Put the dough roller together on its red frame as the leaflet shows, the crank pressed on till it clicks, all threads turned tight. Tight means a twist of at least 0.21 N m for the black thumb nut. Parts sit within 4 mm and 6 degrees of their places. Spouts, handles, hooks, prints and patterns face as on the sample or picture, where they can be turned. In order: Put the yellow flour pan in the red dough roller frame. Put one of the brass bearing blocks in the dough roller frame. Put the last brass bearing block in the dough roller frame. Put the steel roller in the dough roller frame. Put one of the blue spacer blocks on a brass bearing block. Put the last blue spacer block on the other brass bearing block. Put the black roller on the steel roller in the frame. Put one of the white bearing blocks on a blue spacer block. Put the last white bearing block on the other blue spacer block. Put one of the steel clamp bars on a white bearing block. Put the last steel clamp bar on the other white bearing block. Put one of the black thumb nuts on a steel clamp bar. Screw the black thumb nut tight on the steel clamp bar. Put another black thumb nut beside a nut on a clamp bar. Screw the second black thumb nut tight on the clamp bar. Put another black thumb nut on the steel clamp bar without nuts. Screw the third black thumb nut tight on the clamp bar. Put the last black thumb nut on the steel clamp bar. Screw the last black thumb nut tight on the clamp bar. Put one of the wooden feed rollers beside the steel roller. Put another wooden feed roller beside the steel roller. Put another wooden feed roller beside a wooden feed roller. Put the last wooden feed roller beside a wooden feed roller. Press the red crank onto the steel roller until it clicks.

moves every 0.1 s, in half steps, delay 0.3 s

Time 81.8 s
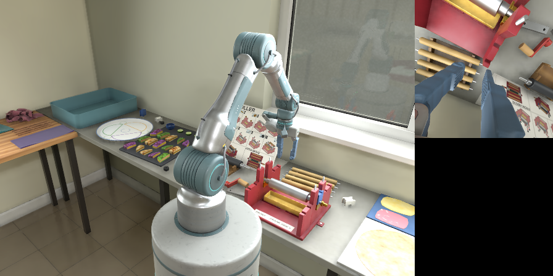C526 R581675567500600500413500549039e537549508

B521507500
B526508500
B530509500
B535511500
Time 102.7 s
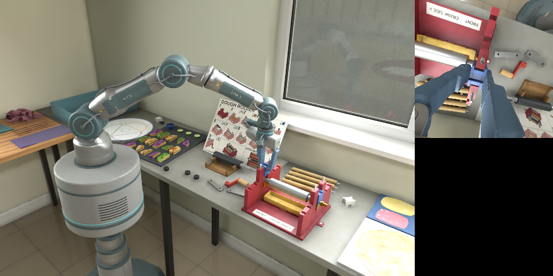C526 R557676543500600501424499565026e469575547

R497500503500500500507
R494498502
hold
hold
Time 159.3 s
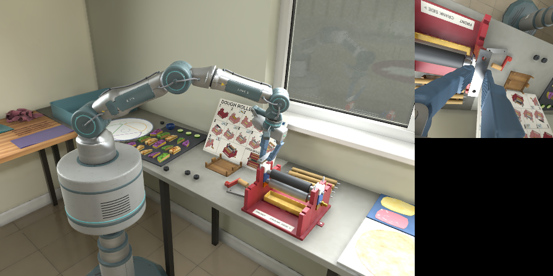C526 R558662542488599512425483564020e473579545

R497510500
R496510501
hold
R497500500
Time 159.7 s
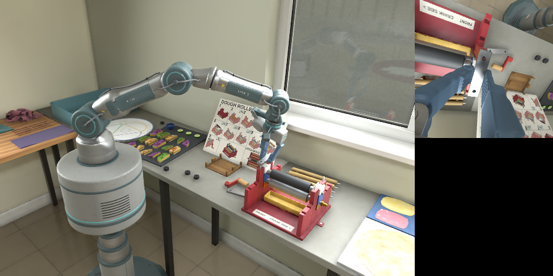C526 R558664542487599512425483564020e473580545

R497496500
hold
hold
R496500501
R496506501
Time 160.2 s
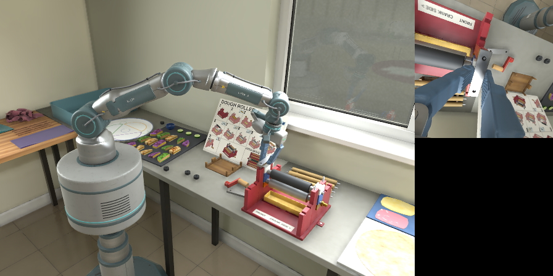C526 R558666542488599512425483564020e473581545

R499510501
R499512501
R497510500
R497506500499500499510
R496500501499500499508
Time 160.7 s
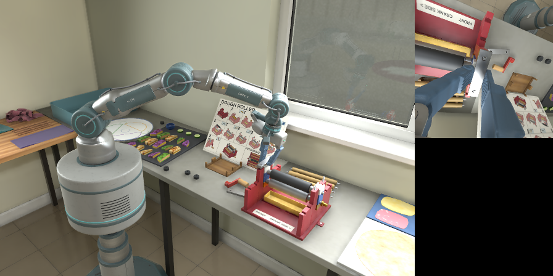C526 R558668542488599512425483564020e474581545

R494498503
hold
hold
hold
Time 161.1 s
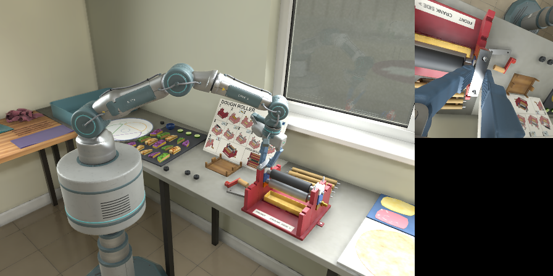C526 R558670542488599511425484564021e474582545

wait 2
R497490500
R497480500501502499500
R493464501500510500500
R486452502499520499500
R477450506497534497500
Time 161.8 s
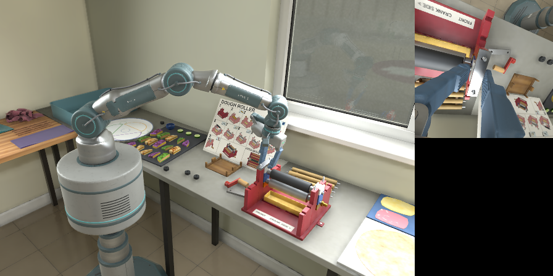C526 R558669543488599511425483564029e474581545

R468454509496546499500
R461468510497558500500
R458484513498564499500
R455500514498568499500
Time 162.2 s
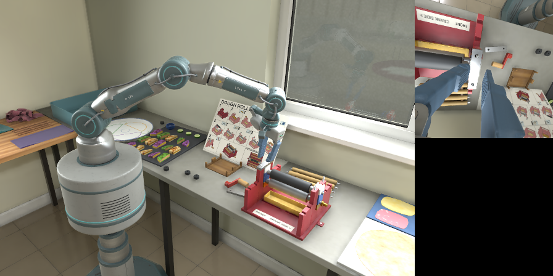C526 R555661543491599512435485575029e469573545

R455514514500568500503
R458532514502566498500
R461548511502564498500
R463566510502558500500
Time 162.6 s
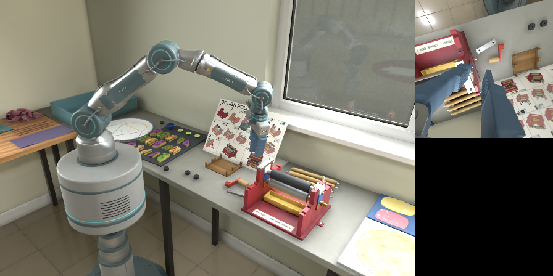C526 R547658546497599513477486596029e460560547

R467580510504548501500
R478590509504534499500
R484596504502524499500
R488594503502516499500
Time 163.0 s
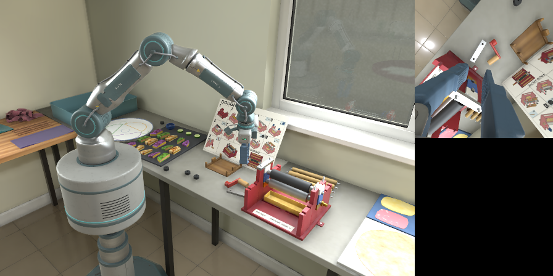C526 R539668548505599515524485596032e455554547

R493588504500508500500
R495572503500504500500
R496556505
R497532502
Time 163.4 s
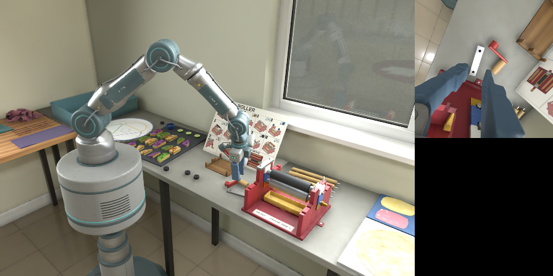C526 R536689549508598516543482589032e461561546

R498514501
R498504501
hold
R498498501
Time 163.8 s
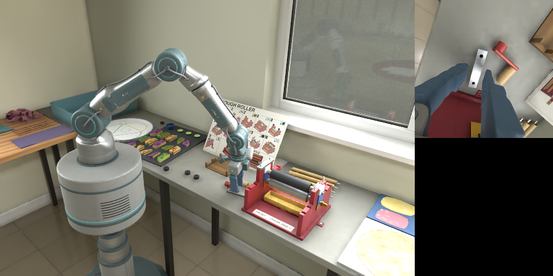C526 R535703550508598516545483588032e466568546

hold
hold
R498502501
R498506501
R500514500
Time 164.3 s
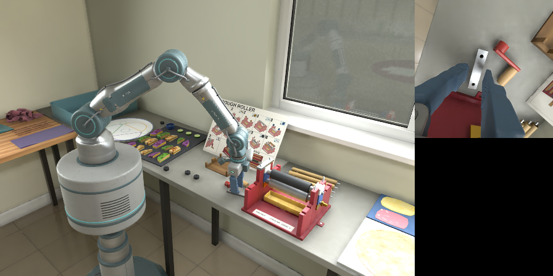C526 R535704550508598516545483588032e467569546

R501518502
R501522502499502498500
R501518502
R498514501
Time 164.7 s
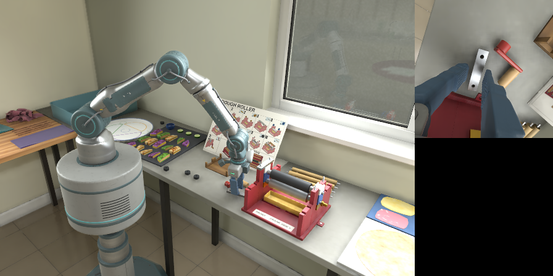C526 R536706550508598516545483588032e468570546

R498508501500500500478
hold
R497502499
hold
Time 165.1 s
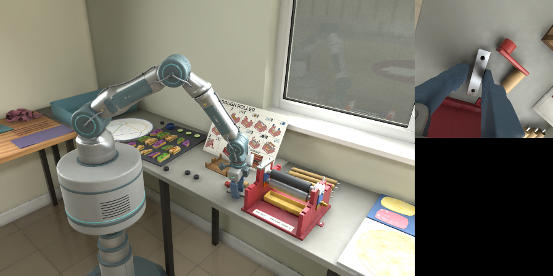C526 R536710550508599515545483587031e469573546

hold
hold
hold
R497492499500498500500
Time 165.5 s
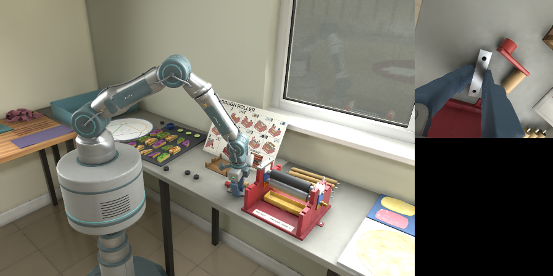C526 R536711550508598515545483587020e470574546

R497482499500496500500
R497462499499490498500
R496442500497480499500
R497422499496468502500
R500408500496460502500
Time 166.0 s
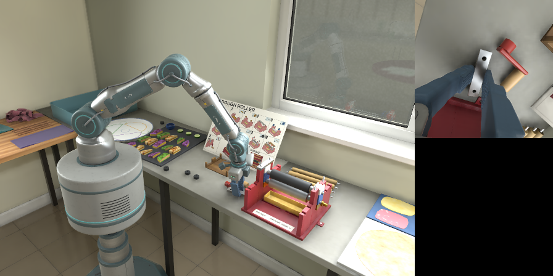C526 R536709550508598516543483589020e469573546

R502400499496452501500
R501398498496446501500
R507398495498444500500
R516402493500442502500
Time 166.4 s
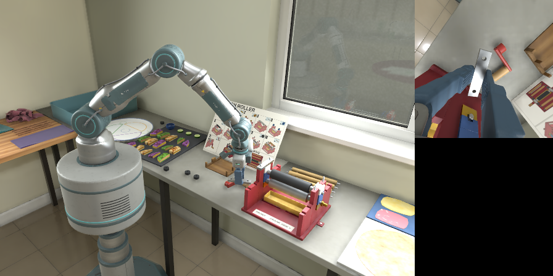C526 R536692550504599514519485597020e464565547

R526410489500440502500
R540418486500438502500
R555434480501440502500
R564450476503444503500
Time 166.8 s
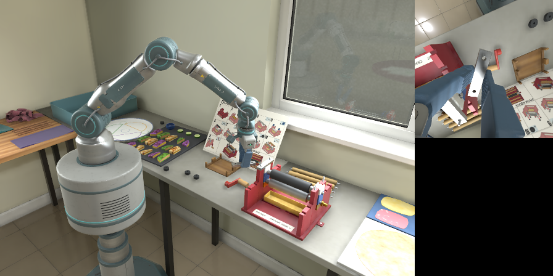C526 R538673549498599513482487597020e459558548

R563468475504452502500
R556482478503462499500
R538490485503476500500
R521494492500486500500
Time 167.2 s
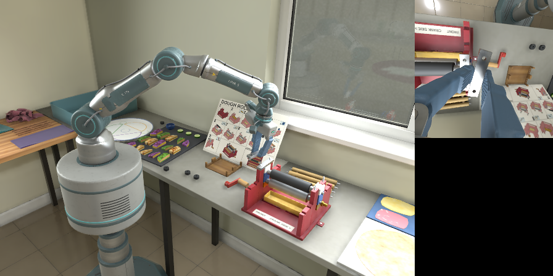C526 R552658544489599512438484577020e465567546

R508496497500492500500
R503496500
hold
R497496500
